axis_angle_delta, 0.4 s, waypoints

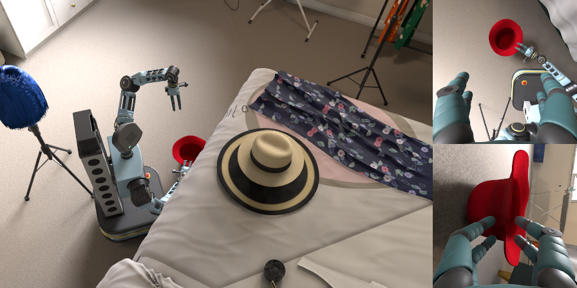R 441 186 154, 42 82 -39, 22 32 92, 30, tips 19 -23 131, 19 23 131, -19 23 131, -19 -23 131. L 397 299 714, 0 0 -100, 0 -100 0, 112, tips 19 66 131, 19 -66 131, -19 -66 131, -19 66 131. Camera 71 -1253 2389, 22 56 -80, 95 -32 4

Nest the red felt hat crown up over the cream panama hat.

right position: 0.0 0.0 0.0; gripper: 1.8; thumb: 0.0 0.6 0.0; index: 0.0 -0.6 0.0; middle: 0.0 -0.7 0.0; ring: 0.0 0.5 0.0
left position: 0.0 0.0 0.0
